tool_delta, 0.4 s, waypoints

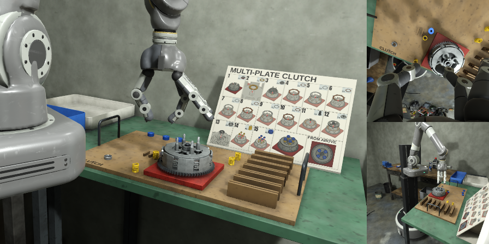R -43 200 827, 1 100 1, 100 -1 -4, 36, tips 0 -31 176, 30 123 159, 0 29 178, -30 123 159. Camera 360, 2 25 97, 100 -7 0

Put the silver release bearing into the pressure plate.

R524402544501500434499t500500500i500502498m500499500r500501499
